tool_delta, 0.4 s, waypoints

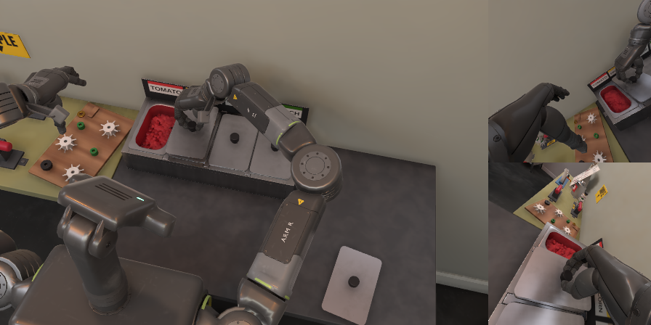R -130 946 737, 0 100 0, -92 0 39, 16, tips 15 32 124, 24 64 125, 6 62 125, -10 43 56, -22 41 51. L -375 765 649, 6 97 25, -22 26 -94, 96, tips 15 12 123, 21 -106 124, 4 -106 125, -13 -107 122, -28 -104 102. Base. Camera 1077, 0 84 55, 100 -1 0

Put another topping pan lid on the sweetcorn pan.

R498499503500501502485t503521493i498488496m500492497r500499500l500500500 L500500500 B500500500
